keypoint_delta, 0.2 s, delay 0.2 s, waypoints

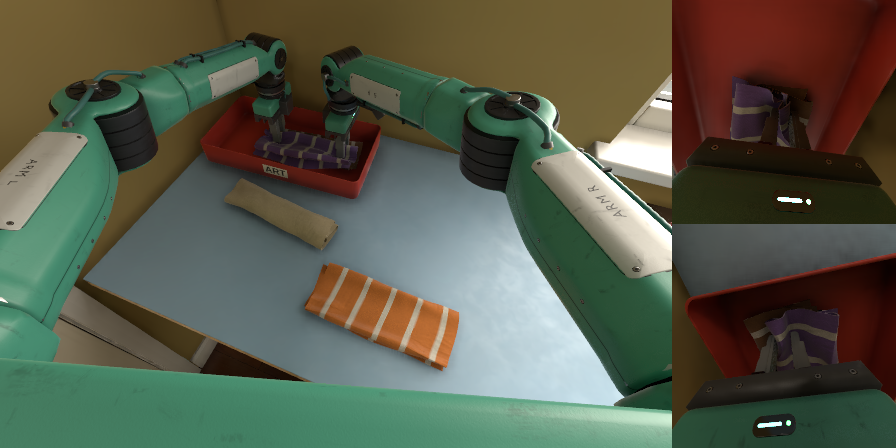R 17 554 632, 1 100 2, -34 2 -94, 20. L -149 554 688, 0 100 1, 34 -1 94, 16. Base. Head 4 54. Camera 577, 0 81 58, 100 0 0

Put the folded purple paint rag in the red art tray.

R501499503507498522499503499 L501500503509497527498502495 B500500500
